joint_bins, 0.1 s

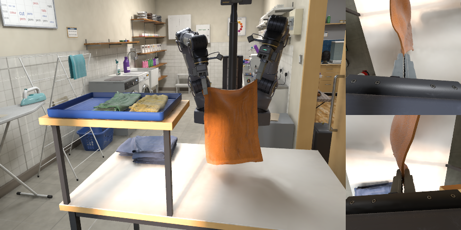R joints -14 32 5 69 -16 73 -75, 566 -112 1180, 16 16 -97, 98 7 17, 3. L joints -23 34 -15 54 4 86 -99, 572 117 1250, 13 -28 -95, -93 28 -22, 2. Torso joints 589. Base. Camera 1803 14 1415, -94 -22 -27, -21 98 -3

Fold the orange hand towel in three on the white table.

123 130 125 122 122 131 132 9 131 127 128 131 132 122 132 8 128 128 128 128
